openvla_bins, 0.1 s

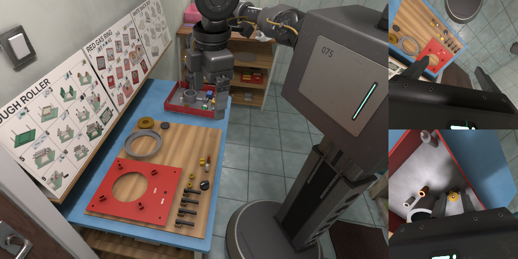R -2 -234 1330, 0 73 68, 61 -54 58, 33. L 31 -70 501, 0 73 69, 33 65 -69, 110. Base. Camera 779, 0 -73 -69

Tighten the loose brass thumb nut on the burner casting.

128 128 127 128 100 101 77 128 128 128 128 128 128 255 128 128 128
